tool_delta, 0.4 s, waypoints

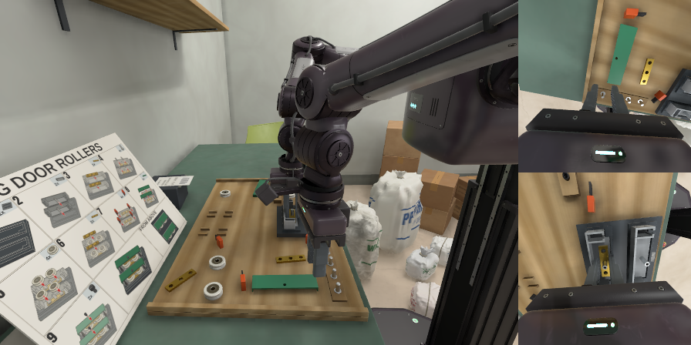R 75 359 621, 0 100 0, 100 0 -7, 16. L 88 318 374, 0 100 0, -9 0 100, 24. Base. Camera 1221, -1 36 93, 100 4 0

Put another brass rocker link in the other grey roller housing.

R500500492500500500514 B500500500
